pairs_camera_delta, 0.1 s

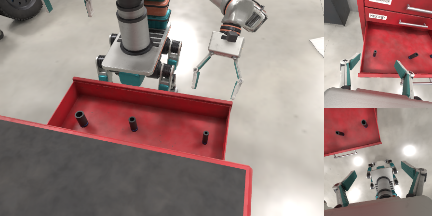R -309 -321 870, 5 61 79, -97 -17 19, 144. L 166 -54 831, -23 95 19, -92 -28 27, 116. Camera 1527, -5 -61 -79

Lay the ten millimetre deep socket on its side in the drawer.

R: position x=+0 y=+0 z=+0 rotation rx=+0.1 ry=+0.0 rz=+0.0 grip=+1 | L: position x=-5 y=+57 z=+22 rotation rx=-0.3 ry=-3.1 rz=-4.0 grip=-40
